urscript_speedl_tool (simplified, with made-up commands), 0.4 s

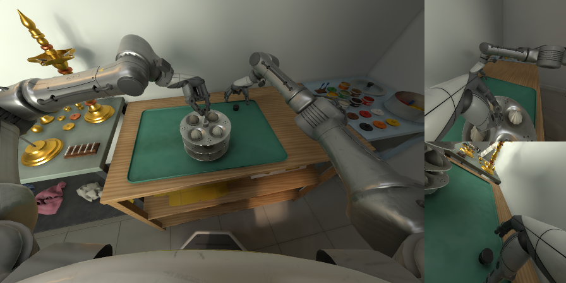R 138 475 674, 0 100 0, -95 0 33, 104, tips 9 -9 133, 25 111 135, 7 111 135, -11 44 71. L -27 308 392, 40 87 -30, -61 0 -80, 5, tips 16 -36 134, 17 -65 135, 7 -48 67, -12 -46 60. Camera 535, 0 78 63, 100 0 0

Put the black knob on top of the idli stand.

right: speedl(in_tool([0.000, 0.001, 0.021, 0.00, 0.00, 0.00]), a=5)
right: rq_move(84)
right: set_thumb([0.006, 0.035, 0.000])
right: set_index([0.000, -0.036, 0.000])
right: set_middle([0.000, -0.036, 0.000])
right: set_ring([0.000, 0.000, 0.000])
left: speedl(in_tool([-0.016, -0.002, 0.022, 0.00, 0.00, 0.00]), a=5)
left: rq_move(255)
left: set_thumb([0.000, -0.006, 0.000])
left: set_index([0.001, 0.005, 0.000])
left: set_middle([0.000, 0.000, 0.000])
left: set_ring([0.000, 0.000, 0.000])
